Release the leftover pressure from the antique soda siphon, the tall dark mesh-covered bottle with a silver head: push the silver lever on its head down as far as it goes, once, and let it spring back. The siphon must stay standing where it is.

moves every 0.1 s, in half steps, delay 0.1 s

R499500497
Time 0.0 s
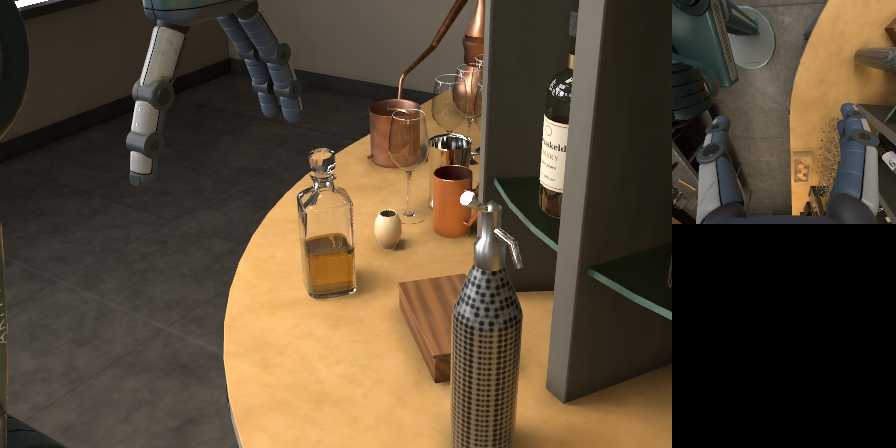C527 R480546373500600500559500581106t500437622i510562623m490562623e452521333

R508508512504504495500
R524522538509508488500
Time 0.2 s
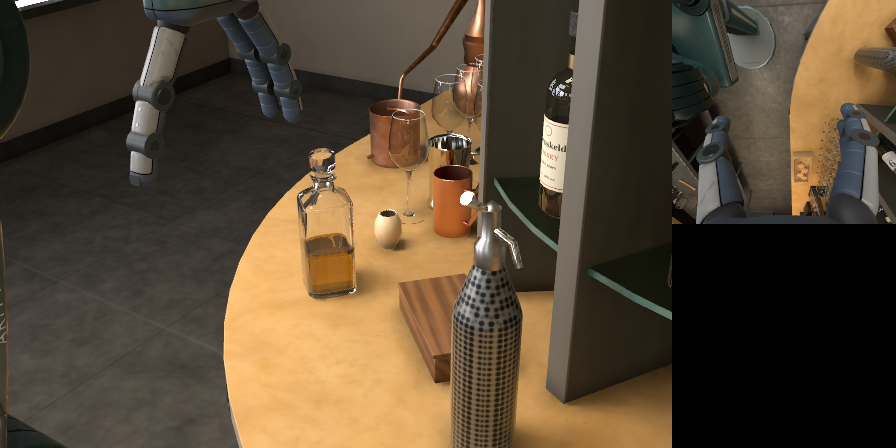C527 R480546374500600500559499581106t500437622i510562623m490562623e452521333

R536534560514512482500
R546542574518516477500
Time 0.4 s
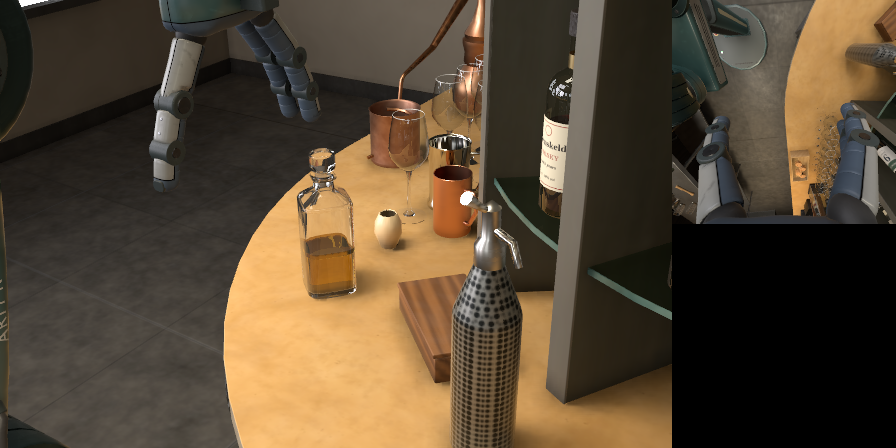C527 R483549379506600504562493578106t500437622i510562623m490562623e452521334

R549544578519516475500
R549546578519516475500
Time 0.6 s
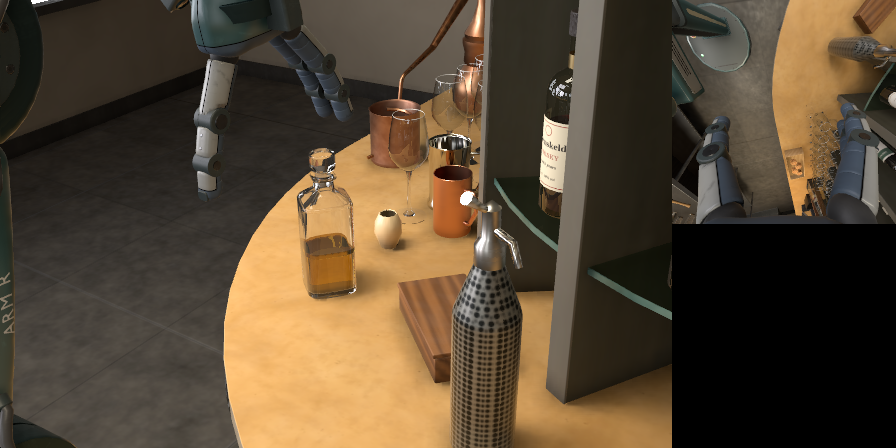C527 R489554388514598510566483573106t500437622i510562623m490562623e452521336

R547548577519518475500
R547550577519518473500
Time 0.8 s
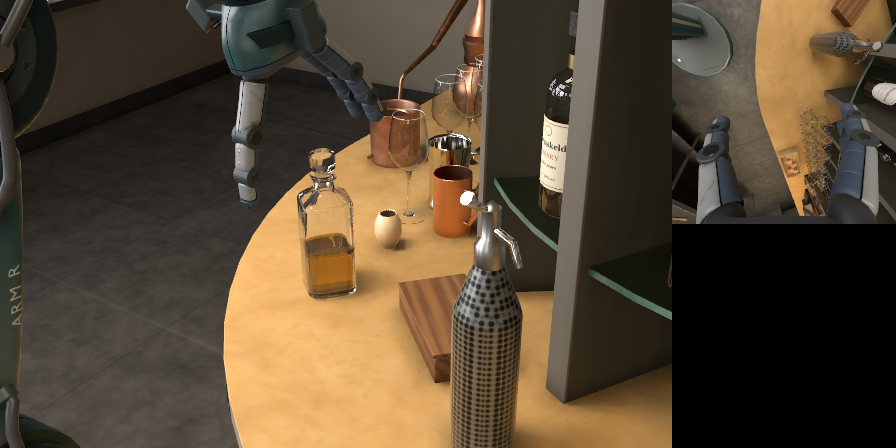C527 R494559397524596515568473568106t500437622i510562623m490562623e453522339

R549550578521516474500
R547552577521516474500
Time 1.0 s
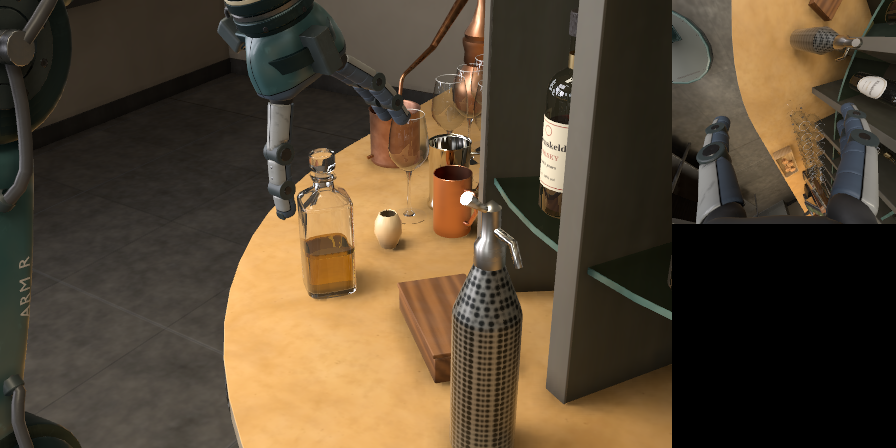C527 R499565405534592519569462561106t500437622i510562623m490562623e453522342

R548554575519518473500
R548556575519518475500
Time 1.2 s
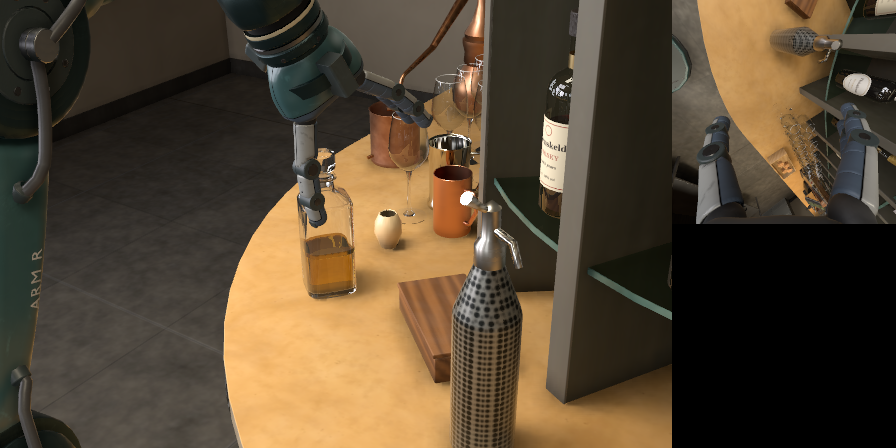C527 R505571414543587523569452554106t500437622i510562623m490562623e454524347

R548556575520516476500
R546558574521516474500
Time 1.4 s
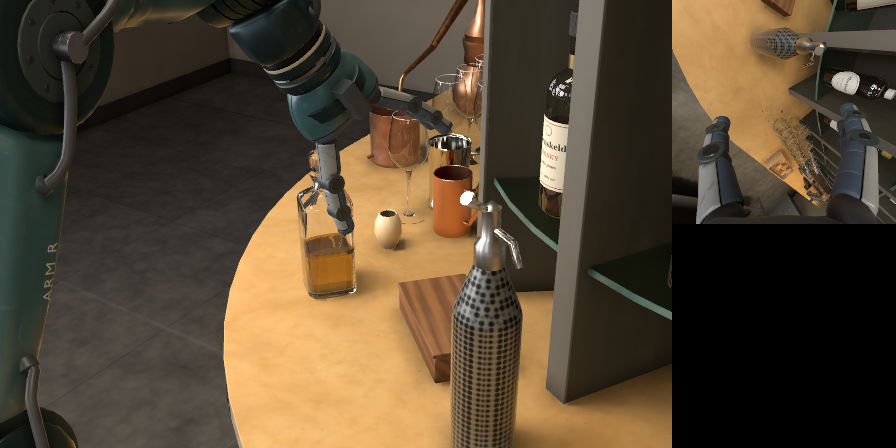C527 R510577423552582525568443546106t500437622i510562623m490562623e455526353

R545560572519516473500
R545562572519516475500
